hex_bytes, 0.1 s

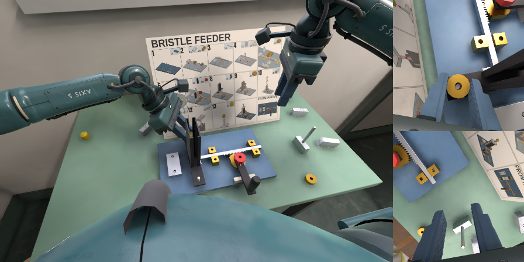R 216 276 348, 0 100 0, 14 0 99, 32. L -25 393 320, 57 82 -10, -18 0 -98, 26. Base. Head -12 50. Camera 1258, 0 77 64, 100 0 0

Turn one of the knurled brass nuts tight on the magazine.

800800800800800800B4D7F88007FA70A803967FFF800800800800800
